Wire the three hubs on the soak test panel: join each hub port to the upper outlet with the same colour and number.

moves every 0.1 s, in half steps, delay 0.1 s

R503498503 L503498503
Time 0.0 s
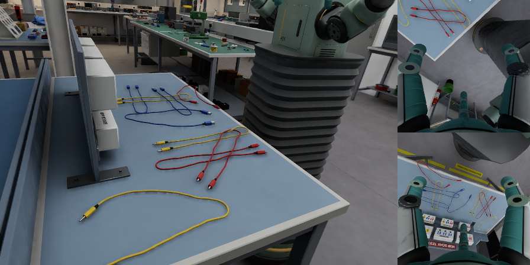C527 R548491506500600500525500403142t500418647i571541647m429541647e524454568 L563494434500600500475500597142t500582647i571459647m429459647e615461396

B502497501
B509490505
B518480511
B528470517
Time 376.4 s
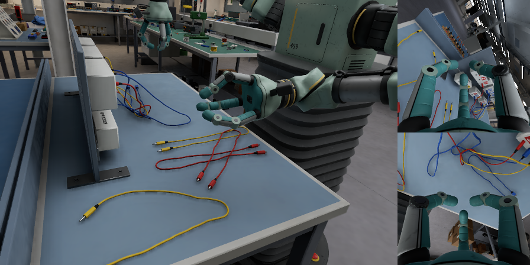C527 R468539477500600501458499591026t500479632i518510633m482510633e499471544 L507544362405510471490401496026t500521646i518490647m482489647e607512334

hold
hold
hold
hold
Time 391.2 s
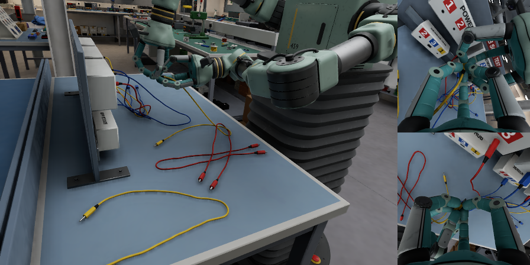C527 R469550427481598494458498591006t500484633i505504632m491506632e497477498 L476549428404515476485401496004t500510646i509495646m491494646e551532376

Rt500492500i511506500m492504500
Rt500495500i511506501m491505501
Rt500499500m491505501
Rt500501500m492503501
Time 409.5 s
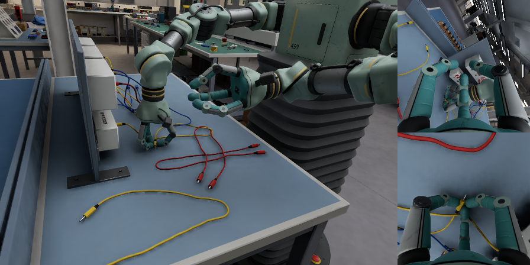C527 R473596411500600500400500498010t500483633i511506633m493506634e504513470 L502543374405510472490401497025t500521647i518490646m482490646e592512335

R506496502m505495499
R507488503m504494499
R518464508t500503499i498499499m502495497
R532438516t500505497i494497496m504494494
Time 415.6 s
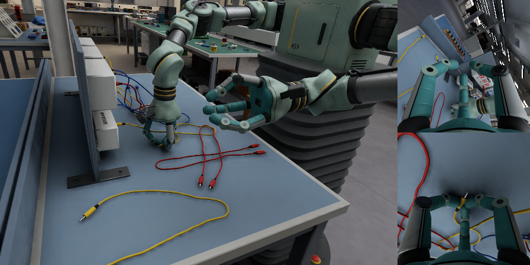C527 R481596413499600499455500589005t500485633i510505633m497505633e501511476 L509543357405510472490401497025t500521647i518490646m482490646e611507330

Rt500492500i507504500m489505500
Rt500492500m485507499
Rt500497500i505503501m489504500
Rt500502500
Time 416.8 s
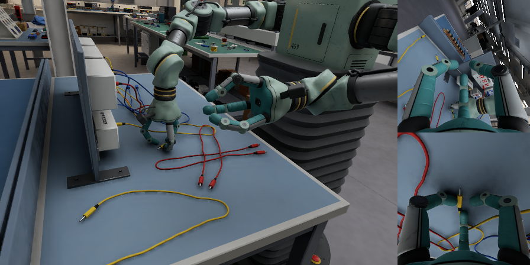C527 R481596413499600499455500589026t500479633i518510633m482511633e501511476 L509543357405510472490401497025t500521647i518490646m482490646e611507330

R512452507
R519444512
R528446516
R527458518
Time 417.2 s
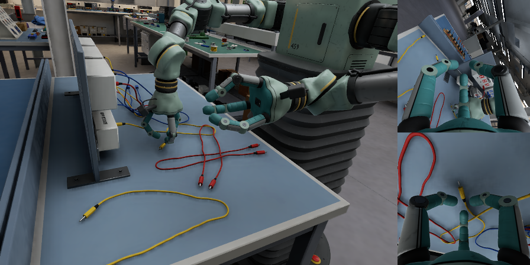C527 R482590413499600499455500589026t500479633i518510633m482511633e499506478 L509543357405510472490401497025t500521647i518490646m482490646e611507330

R524472515
R514482508
R508492506
hold
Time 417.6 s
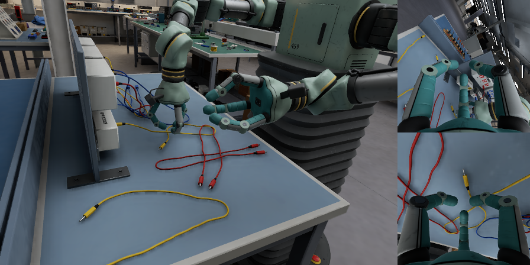C527 R486584415499600499455500589026t500479633i518510633m482511633e498501482 L509542357405510472490401497025t500521647i518490646m482490646e611507330

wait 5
R500496504
hold
hold
R508478508
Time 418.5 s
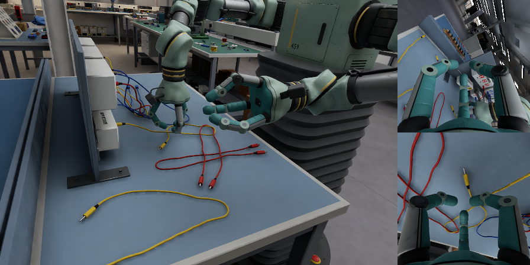C527 R486584416499600499455500589026t500479633i518510633m482511633e498501482 L509543357405510472490401497025t500521647i518490646m482490646e611507330

R513456510
R524418515
R533398519500496500500
R531404518501470498500
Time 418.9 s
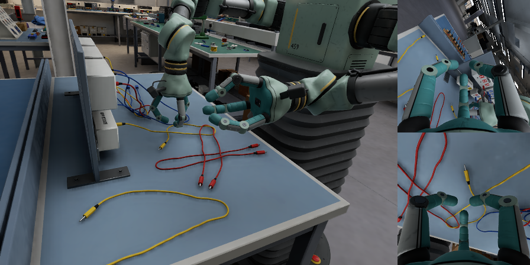C527 R488578417499600499455500589026t500479633i518510633m482511633e497496484 L509543357405510472490401497025t500521647i518490646m482490646e611507330

R524428515501438498500
R514454513501412498500
R507468509500404500500
R495494507500412500500
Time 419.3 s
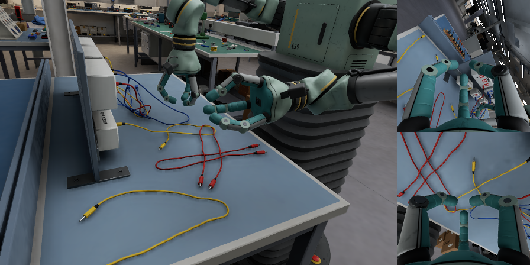C527 R492564419500600499431500572026t500479633i518510633m482511633e498486487 L509542357405510472490401497025t500521647i518490646m482490646e611507330

R481522498500428500500
R464560489500456500500
R450586479500478500500
R447594477
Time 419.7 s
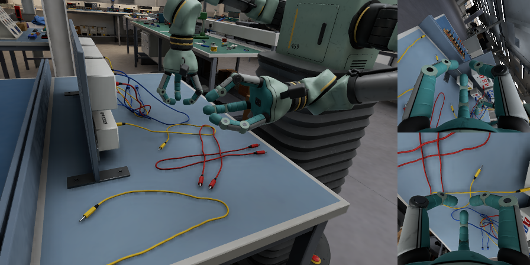C527 R490566418500600499406500534026t500479633i518510633m482511633e498487486 L509542357405510472490401497025t500521647i518490646m482490646e611507330

R454584480
R466558488
R481538494
R492516499
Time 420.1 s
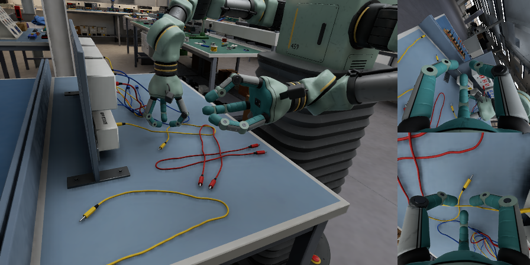C527 R481582414501600500405501532026t500479633i518510633m482511633e499500480 L509543357405510472490401497025t500521647i518490646m482490646e611507330

hold
hold
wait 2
R501504498
R500514489
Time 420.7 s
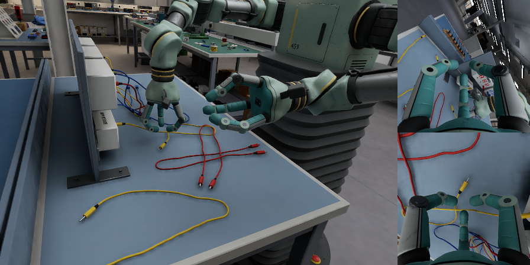C527 R480584414500600500405500532026t500479633i518510633m482511633e499502478 L509543357405510472490401497025t500521647i518490646m482490646e611507330

R497532477
R496546468
R497546472
R499538482
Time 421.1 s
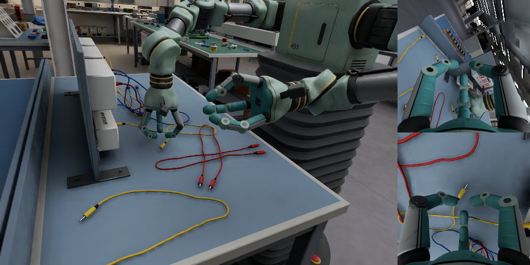C527 R479589410500600500405500532026t500479633i518510633m482511633e502507473 L509543357405510472490401497025t500521647i518490646m482490646e611507330

R500526496499498502500
R501520503
R502512505
R503506503
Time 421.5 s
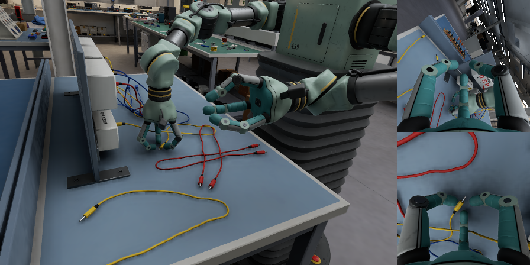C527 R478595407500600500405500531026t500479633i518510633m482511633e505512470 L509543357405510472490401497025t500521647i518490646m482490646e611507330

hold
hold
hold
hold
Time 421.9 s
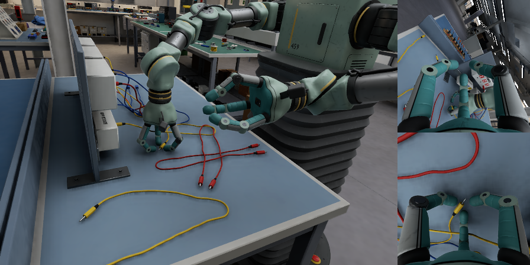C527 R478596407500600500405500531026t500479633i518510633m482511633e505513469 L509543357405510472490401497025t500521647i518490646m482490646e611507330

hold
hold
hold
R502496505
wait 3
R503498503t500504500i496498500m503498500
R503500503t500505500i495498500m504497500
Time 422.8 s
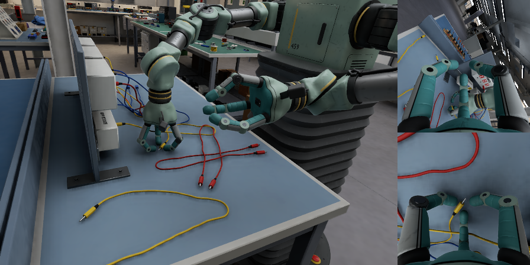C527 R478596408500600500405500531026t500479633i518510633m482511633e505513469 L509543357405510472490401497025t500521647i518490646m482490646e611507330

Rt500505500i495498500m504497500
Rt500504500i495497500m504497500
Rt500504500i496497500m504498500
Rt500504500i496497500m504498500
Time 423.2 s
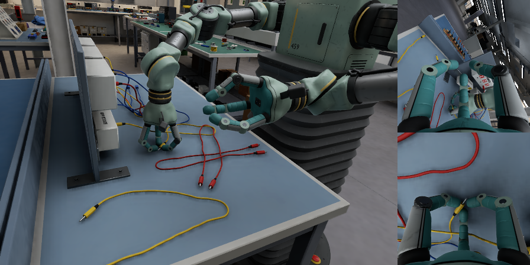C527 R478597407500600500405500531013t500485633i512507633m486508633e505513469 L509543357405510472490401497025t500521647i518490646m482490646e611507330

Rt500499500i495497500m500500499
Ri495497500m499500500
Ri495497500
Rt500502499i498499498m502499499
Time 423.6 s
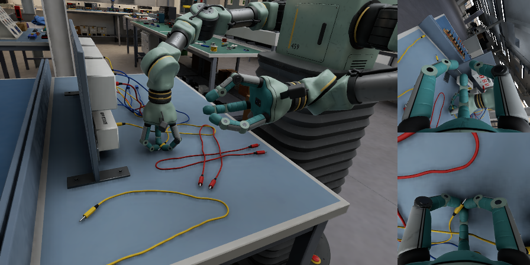C527 R478597407500600500405500531010t500485633i507504633m487508633e505513469 L509543357405510472490401497025t500521647i518490646m482490646e611507330

Rt500506497i496497496m506496496
Rt500509495i493495493m510494493
Rt500509495i492494493m509494494
hold
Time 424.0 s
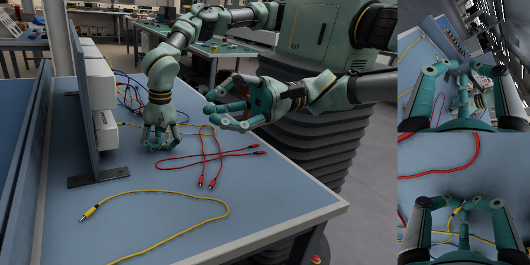C527 R479597407500600500405500531004t500487632i504504631m491506630e505513469 L509543357405510472490401497025t500521647i518490646m482490646e611507330

hold
Ri494493494
R502496505
R502492505
R504480506 L500496504
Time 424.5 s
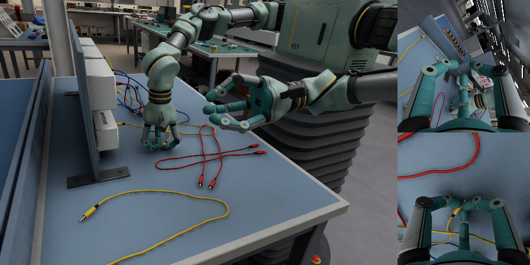C527 R479597407500600500405500531003t500487632i504504631m492506631e505513469 L509543357405510472490401497025t500521647i518490646m482490646e611507330

R515456511 L497496518
R530430515t500508495m505493495 L492496538
R548406525 L482498573e428512515
R560392532 L474498602e397520527
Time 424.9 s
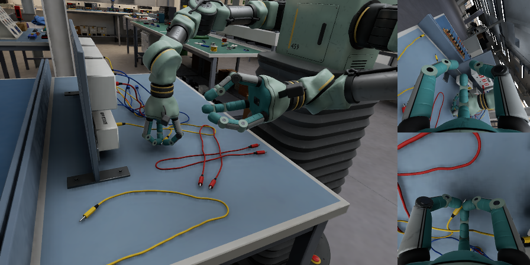C527 R480591408500600500405500531003t500487632i504504631m492506631e503508472 L508542359405510472490401497025t500521647i518490646m482490646e609508330

R554382543500502500500 L466498625
R536380548500508500500i495492495 L463498632
R504390547498536506500 L461500636
R474406545493564512500 L463500637497500501500e376564581
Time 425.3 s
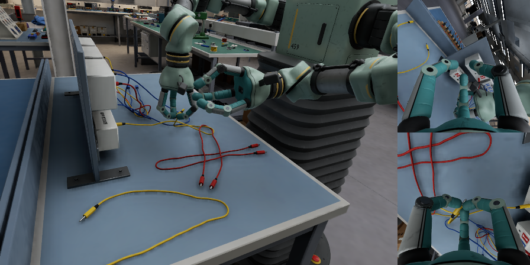C527 R489572415499600499405499532003t500487632i504504631m492506631e499491482 L503543378405510472490401497025t500521647i518490646m482490646e590514337

R443422545488584517500 L463498637e382562591
R426432546487588516500 L464498635e392560599
R423444543486580513500 L464498628e406558601
R430454537486568512500 L468498619e422554601
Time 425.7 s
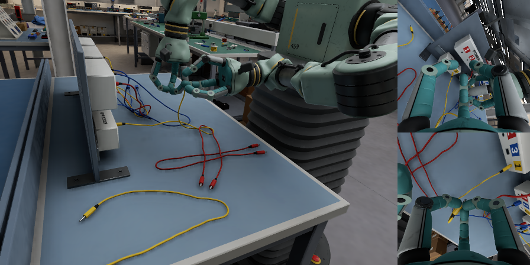C527 R481557422490599496428495569003t500487632i504504632m492506631e497480493 L496543402405510472491400498025t500521647i518490646m482490646e569525352

R450466526490550509500 L474498602e439540587
R467476516493532506500 L480496583
R486486507497516503500 L487496555
R497494503 L494496534
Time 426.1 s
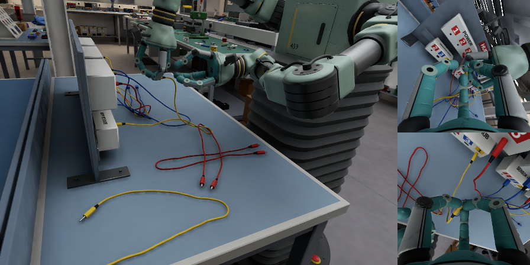C527 R470550427482598494456498590003t500487632i504504632m492506631e497477498 L490543421405510472490400498025t500521647i518490646m482490646e557534369

Ri496492495m505492495 L497498516
hold
hold
hold
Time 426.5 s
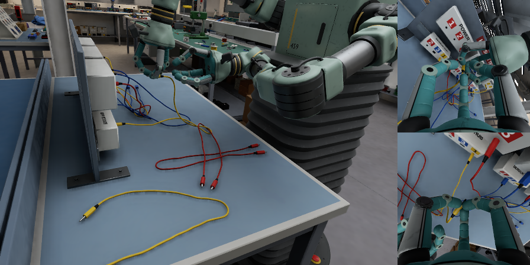C527 R469550428482598493458498591003t500487632i504504632m492506631e497477499 L489543425405510472491400498025t500521647i518490646m482490646e554536373

hold
hold
hold
R503498497 L504496500
Ri497491495m504492494 L505496498
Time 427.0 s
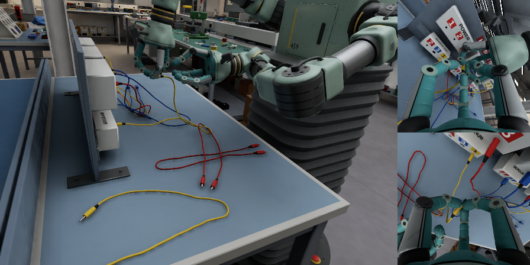C527 R469550428482598493458498591003t500487632i504504632m492506631e497477499 L489543425405510472491400498025t500521647i518490646m482490646e554536373

hold
hold
hold
hold
L499498508
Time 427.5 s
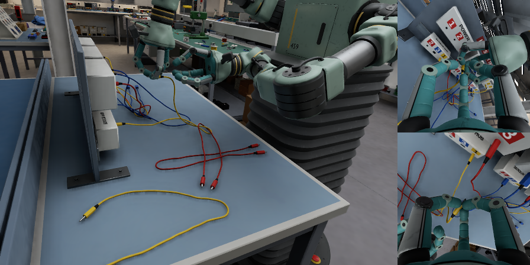C527 R469550427482598493458498591003t500487632i504503632m491506631e497477498 L489543425405510472491400498025t500521647i518490646m482490646e555536373

L491498516501502498500
L480504526503504493500
L472510529505504489500
L466520523506504487500
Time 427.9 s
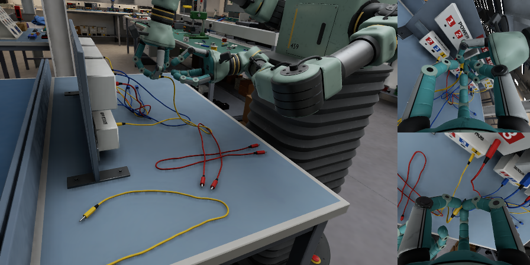C527 R470550427482598493458498591003t500487632i504503632m491506631e497477498 L487543427404511473489401497025t500521647i518490646m482490646e553535374

Rt500509494i497492495m503491495 L467526510502504490500
L468522499501502494500
L473514493
L476502494e491474501
